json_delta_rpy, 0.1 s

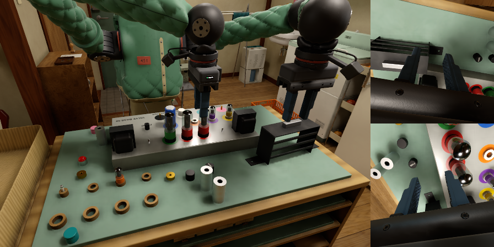R 783 50 189, 0 0 -100, -100 2 0, 40. L 908 246 209, 0 0 -100, 0 -100 0, 36. Base. Camera 1303 -129 470, -83 22 -51, 25 97 0

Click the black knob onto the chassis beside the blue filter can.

{"right": {"position": {"x": 15.1, "y": -10.7, "z": -15.4}, "rotation": {"roll": 0.1, "pitch": 0.0, "yaw": -3.9}}, "left": {"position": {"x": -0.4, "y": 0.2, "z": 0.3}}}
